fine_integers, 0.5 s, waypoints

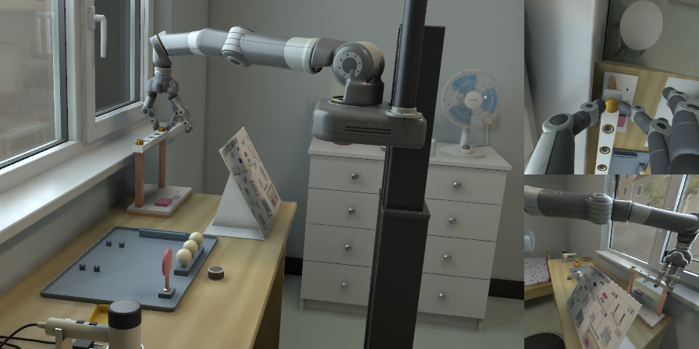R 725 -408 258, 0 0 -100, -100 -9 0, 19, tips 0 -22 176, 30 94 177, 0 20 178, -30 95 176. Base. Camera 85 1724 653, 12 -96 -25, -99 -14 5
72503,-40777,25757,-23139,21234,-28,1908,0,-2199,17551,3034,9412,17652,0,2039,17753,-3034,9513,17576,0,0,0

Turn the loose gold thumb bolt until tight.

72481,-40694,25841,-17721,25933,-70,424,0,-618,16950,3034,9422,17644,0,-529,16662,-3034,9474,17593,-3,0,3
